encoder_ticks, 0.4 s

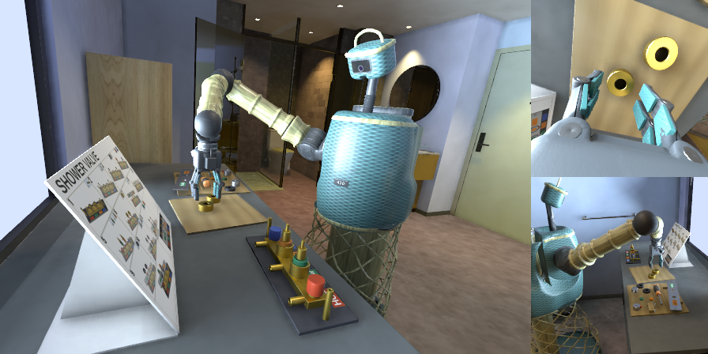R joints 137 48 40 115 -67 -68 -20, 661 -271 68, 0 1 -100, -93 36 0, 62. Torso joints 498. Base. Camera 1194 411 364, -75 -61 -25, -65 76 9
3605,2596,2502,3359,1291,1274,1822,62,498,0,0,2048

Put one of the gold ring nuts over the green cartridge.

3599,2598,2504,3357,1290,1271,1775,62,498,0,0,2048
